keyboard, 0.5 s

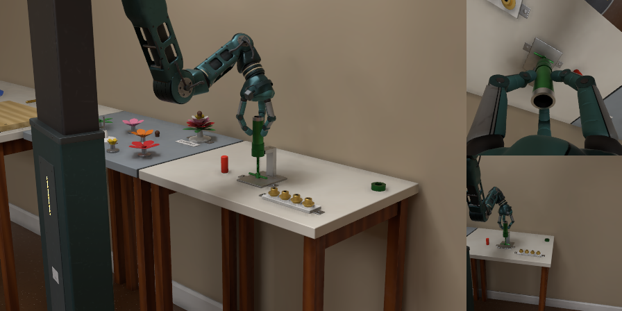R 65 507 2005, 0 100 0, -68 0 73, 29, tips 0 -24 152, 19 11 152, -19 11 152. Base. Camera 663, 0 28 96, 100 1 0

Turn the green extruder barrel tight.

> f1 q39 z3 thumb 0 -2 0 index 2 1 0 middle 0 1 1
